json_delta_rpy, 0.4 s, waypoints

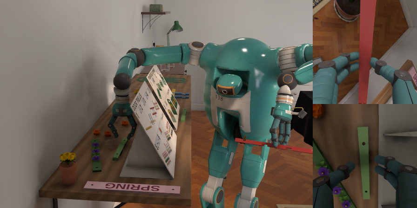R 558 -295 54, 0 -1 -100, -49 87 -1, 38, tips 0 -28 145, 12 27 146, -12 27 146. L 415 314 113, 41 6 -91, 89 -21 39, 16, tips 0 17 145, 12 -17 146, -12 -17 146. Base. Camera 1623 629 582, -79 -55 -27, -58 82 1

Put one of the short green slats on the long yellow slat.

{"right": {"position": {"x": 0.3, "y": -0.2, "z": -37.8}, "rotation": {"roll": 0.0, "pitch": -0.1, "yaw": -0.5}, "thumb": {"thumb_x": 0.0, "thumb_y": 0.7, "thumb_z": -0.1}, "index": {"index_x": 0.0, "index_y": 0.1, "index_z": -0.1}, "middle": {"middle_x": 0.0, "middle_y": 0.1, "middle_z": -0.1}}, "left": {"position": {"x": 0.0, "y": 0.0, "z": 0.6}, "grip": 0.01, "thumb": {"thumb_x": 0.0, "thumb_y": -17.8, "thumb_z": -7.5}, "index": {"index_x": 0.0, "index_y": 15.1, "index_z": -6.0}, "middle": {"middle_x": 0.0, "middle_y": 15.0, "middle_z": -6.0}}, "base": {"forward": -0.1, "left": -0.1, "turn_left": 0.0}}
